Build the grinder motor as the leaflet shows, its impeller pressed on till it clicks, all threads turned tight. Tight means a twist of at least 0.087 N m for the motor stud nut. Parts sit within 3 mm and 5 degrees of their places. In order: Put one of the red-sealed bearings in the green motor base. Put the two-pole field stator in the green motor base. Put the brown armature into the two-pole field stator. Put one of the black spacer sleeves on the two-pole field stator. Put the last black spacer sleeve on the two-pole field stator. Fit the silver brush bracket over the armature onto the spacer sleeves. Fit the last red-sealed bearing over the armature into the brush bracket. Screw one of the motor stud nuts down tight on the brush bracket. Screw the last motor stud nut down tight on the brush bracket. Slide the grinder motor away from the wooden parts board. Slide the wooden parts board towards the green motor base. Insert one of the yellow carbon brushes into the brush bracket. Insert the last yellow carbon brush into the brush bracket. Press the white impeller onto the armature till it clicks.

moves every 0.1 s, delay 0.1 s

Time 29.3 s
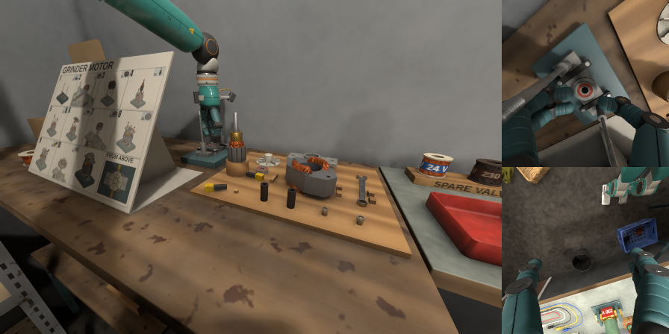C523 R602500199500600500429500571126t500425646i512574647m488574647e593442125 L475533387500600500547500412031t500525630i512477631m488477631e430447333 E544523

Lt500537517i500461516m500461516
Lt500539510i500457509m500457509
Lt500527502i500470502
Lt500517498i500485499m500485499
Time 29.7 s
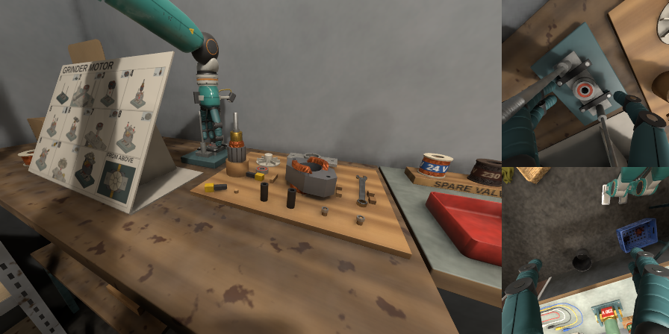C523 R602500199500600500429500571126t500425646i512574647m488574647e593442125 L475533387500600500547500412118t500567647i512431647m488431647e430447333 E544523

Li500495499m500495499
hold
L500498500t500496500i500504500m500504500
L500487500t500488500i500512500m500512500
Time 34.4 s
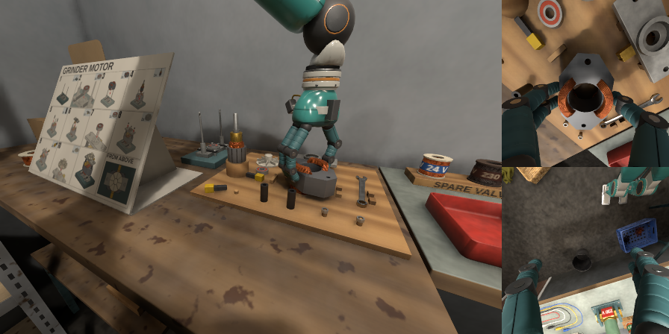C523 R602501199500600500429500571126t500425646i512574647m488574647e593443125 L534536333500600500592500539067t500544646i512459647m488460646e471437330 E544523

Lt500496500i500505500m500505500
Lt500501500i500505500m500505500
Lt500494500i500505500
Lt500477496i500516498m500516498
Lt500463489i500526494m500526494
Lt500460486i500530492m500530492
Lt500459486i500532491m500532491
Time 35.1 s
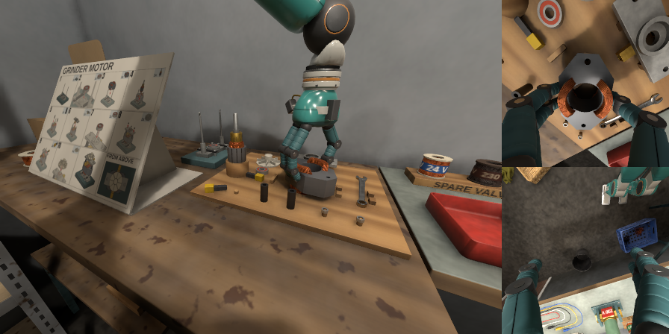C523 R602501199500600500429500571126t500425646i512574647m488574647e593443125 L534536333500600500592500539060t500540645i512462647m488462646e471437329 E544523

Lm500533491
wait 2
L500487499
L499473499
L500458501
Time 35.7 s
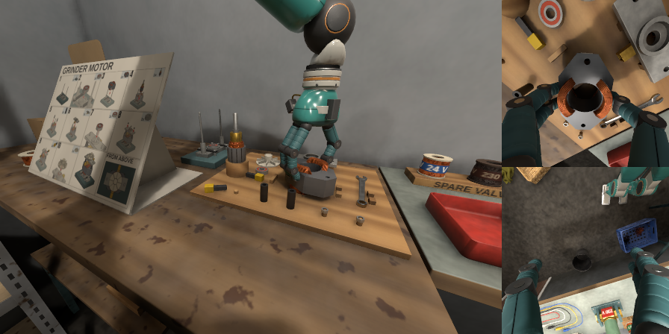C523 R602500199500600500429500571126t500425646i512574647m488574647e593442125 L534531333500600500592500539060t500540645i512462647m488462647e469434329 E544523

L498448502500501500500
L494445506500503500500
L488448511500505500500e477483495
L479455517500508500500e472487496
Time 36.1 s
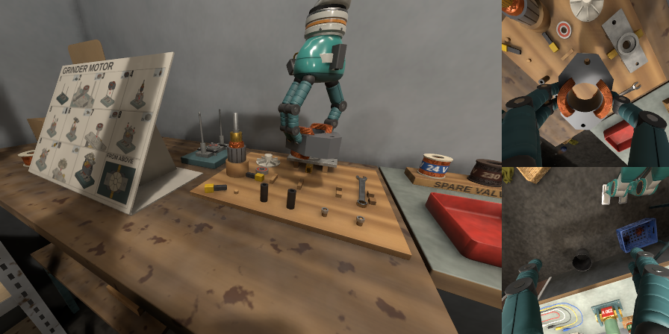C523 R602500199500600500429500571126t500425646i512574647m488574647e593443125 L532512335500600500593500537060t500540645i512462647m488462647e460427327 E544523

L473462523500511500500e470493499
L468470529500513499500e468498500
L464484532500514501500e470506503
L463488535501515500500e471507502
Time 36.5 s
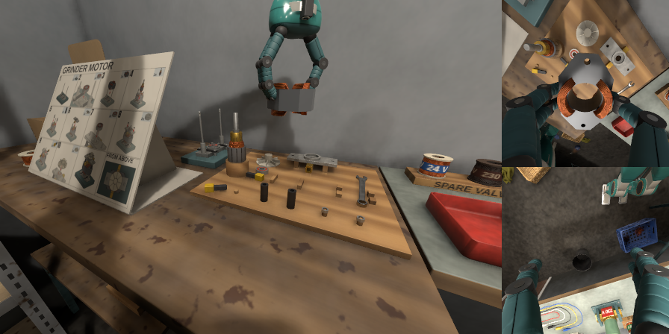C523 R602500199500600500429500571126t500425646i512574647m488574647e593442125 L517498349500600500599500517060t500540645i512462647m488462647e446426327 E544523

L462494534500515500500e473509502
L461498534500515500500e475511502
L461497534500516500500e478510501
L461498534500516501500e482510501
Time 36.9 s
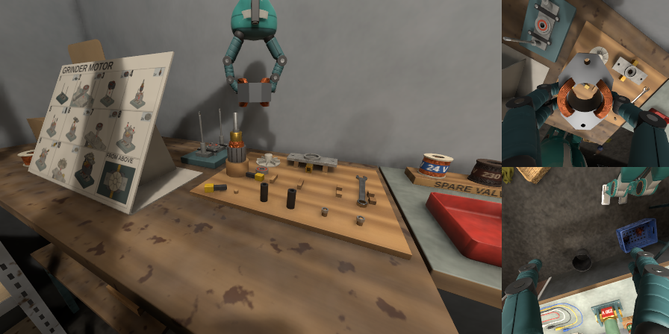C523 R602500199500600500429500571126t500425646i512574647m488574647e593442125 L500497364500600499600500494060t500540645i512462647m488462647e435430328 E544523

L462498535501516500500e483508499
L463499533501515500500e488508501
L465501531500514500500e492507501
L471502526500513500500
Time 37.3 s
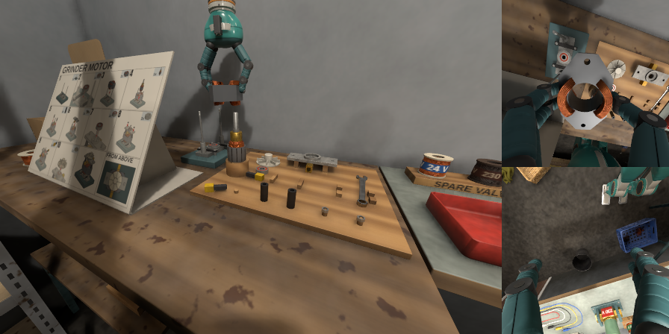C523 R602500199500600500429500571126t500425646i512574647m488574647e593442125 L485497378500600499596500474060t500540645i512462647m488462647e429434328 E544523

L476504522501510500500
L483508515501507501500
L490509509501505500500
L496505503500502500500
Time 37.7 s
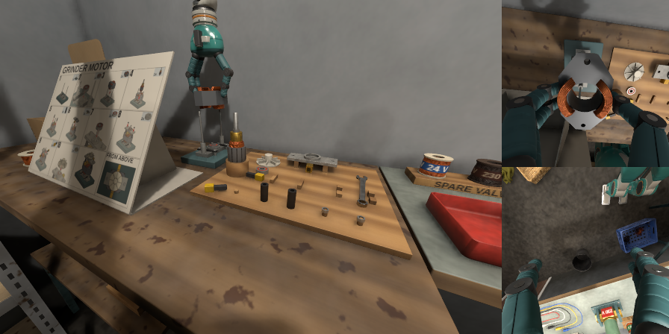C523 R602500199500600500429500571126t500425646i512574647m488574647e593442125 L475502387500600500592500460060t500540645i512462647m488462647e428437329 E544523

hold
hold
hold
hold
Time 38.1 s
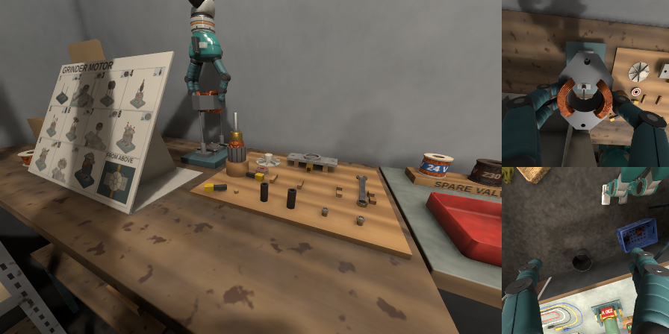C523 R602500199500600500429500571126t500425646i512574647m488574647e593442125 L475503387500600499592500460060t500540645i512462647m488462647e428438329 E544523

L500497500
L500498500
L500499500501500500500
L500500500
L499501500
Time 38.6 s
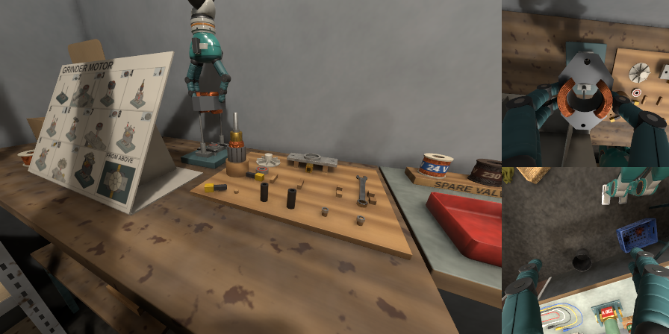C523 R602500199500600500429500571126t500425646i512574647m488574647e593442125 L475504387500600500592500460060t500540645i512462647m488462647e428438329 E544523

L500502499
L500502499
L500501499
hold
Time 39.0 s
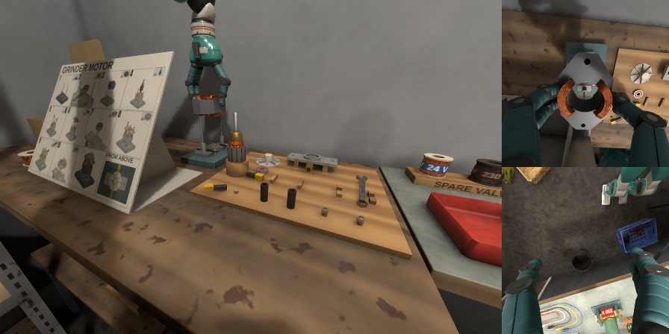C523 R602500199500600500429500571126t500425646i512574647m488574647e593442125 L475506387500600500592500460060t500540645i512462647m488462647e428438329 E544523

hold
L500496500
hold
L500497499
L500503499
L500511499
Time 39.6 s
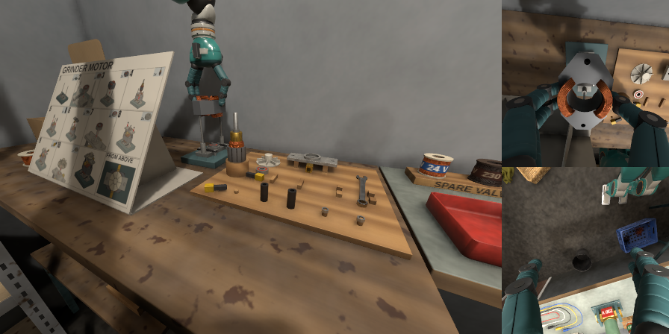C523 R602500199500600500429500571126t500425646i512574647m488574647e593442125 L475506387500600500592500460060t500540645i512462647m488462647e428439329 E544523

L500516499
L501517500
L501518500
L500519499
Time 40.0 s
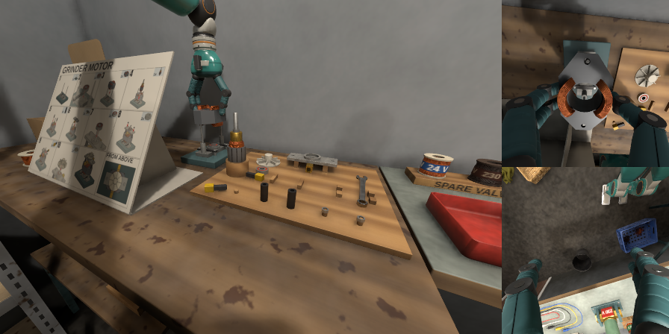C523 R602500199500600500429500571126t500425646i512574647m488574647e593442125 L475514387500600500592500460060t500540645i512462647m488462647e428441330 E544523

L500518499
L500517500e504504503
L500514500e504502502
L500510499e503502502
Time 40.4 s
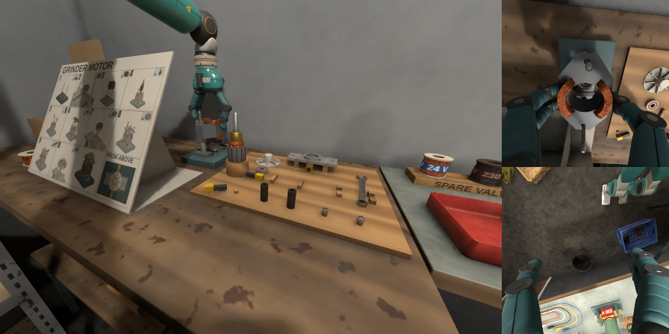C523 R602500199500600500429500571126t500425646i512574647m488574647e593442125 L475524387500600500591500460060t500540645i512462647m488462647e430443332 E544523

L500504499e501501501
hold
hold
L499501500
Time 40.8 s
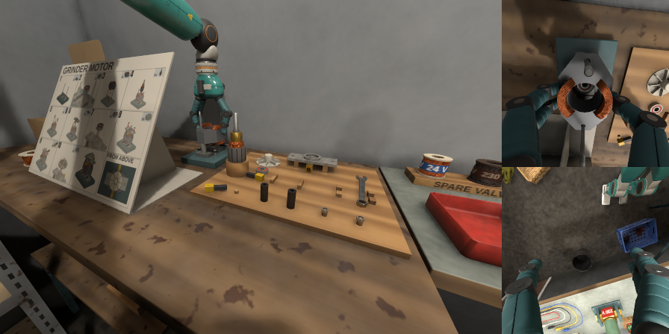C523 R602500199500600500429500571126t500425646i512574647m488574647e593443126 L475526387500600500591500460060t500540645i512462647m488462646e430444332 E544523

L499504500t500466490i500528493m500528493
L499503500t500485497i500512498m500512498
L499502500t500501500i500499500m500499500
L499501500t500502500i500498500m500498500
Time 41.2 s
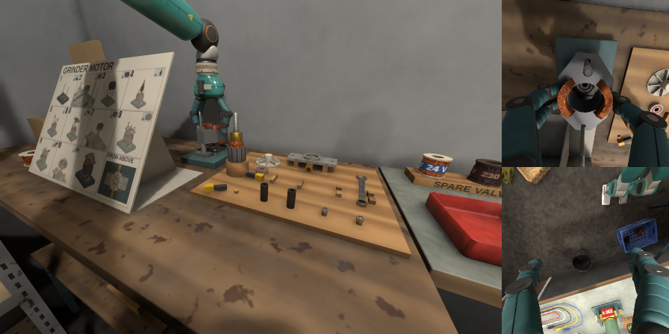C523 R602500199500600500429500571126t500425646i512574647m488574647e593442126 L475526387500600500592500460064t500542645i512461646m488461646e430444332 E544523

L499500500t500502500i500497500m500497500
Lt500503500i500496500m500496500
L499498500t500506500i500492500m500492500
Lt500506500i500494500m500494500
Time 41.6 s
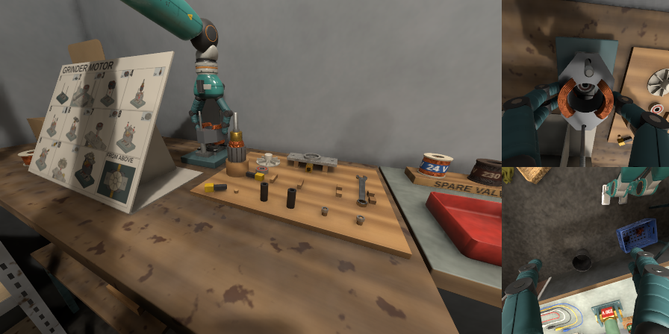C523 R602500199500600500429500571126t500425646i512574647m488574647e593442125 L475525387500600500592500460071t500545645i512457647m488457646e430444332 E544523

Lt500503500
hold
Li500499500
L500499500
L500491500
L500479500t500497500i500503500m500503500
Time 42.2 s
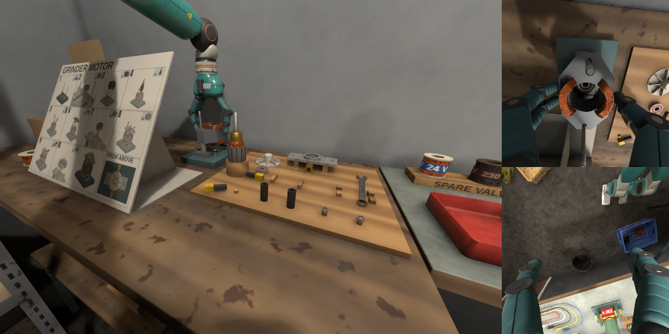C523 R602500199500600500429500571126t500425646i512574647m488574647e593442125 L475524387500600500591500460078t500548645i512453647m488454646e429443332 E544523

L502468496t500488500i500511500m500511500
L505462492i500512500m500512500
L511465482t500488500i500512500m500512500
L517473471500501501500t500489500i500512500m500511500
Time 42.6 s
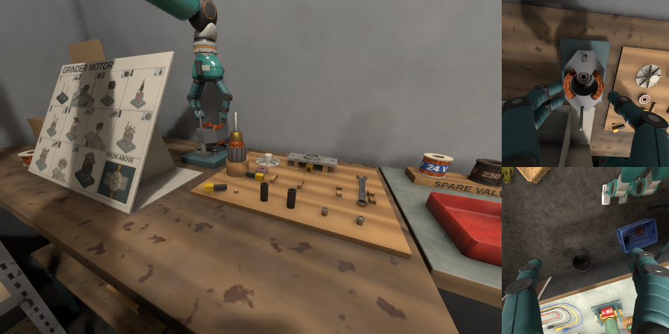C523 R602500199500600500429500571126t500425646i512574647m488574647e593442125 L477511385500600501592500460058t500538645i512463647m488463646e426439329 E544523

L522484463t500493499i500505499m500505499e493489492
L524493459499501500500t500499500i500501500m500501500e498490495
L524499460499501500500t500497500i500503500m500503500
L523501463t500483496i500514497m500513497
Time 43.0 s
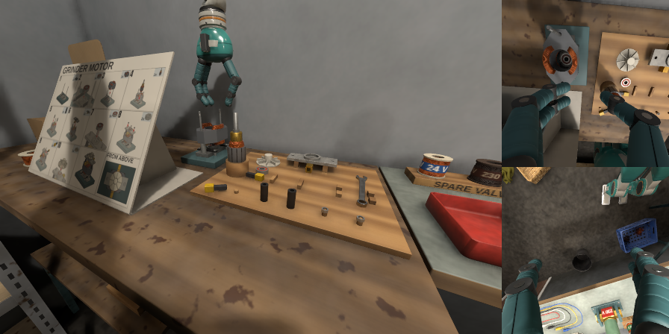C523 R602500199500600500429500571126t500425646i512574647m488574647e593443126 L486505368499600500591501458045t500531645i512469646m488470646e425435327 E544523

L520500468500501499500t500499500i500501500m500501500
L516501472t500488497i500510498m500510498
L513504478499501500500t500507503i500496502m500496502
L510506484499501500500t500505502i500497501
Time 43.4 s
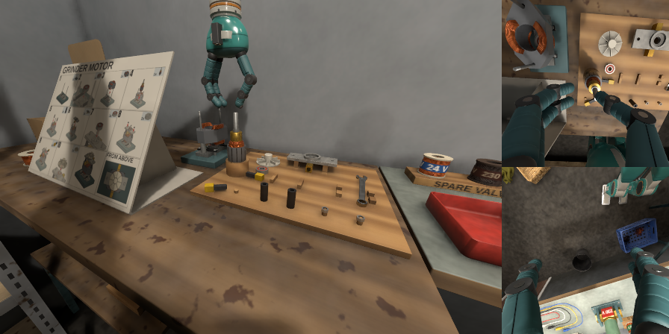C523 R602500199500600500429500571126t500425646i512574647m488574647e593442126 L495505354500600501590500457026t500521644i512478645m488478645e426434327 E544523

L505505491
L501501497
hold
hold
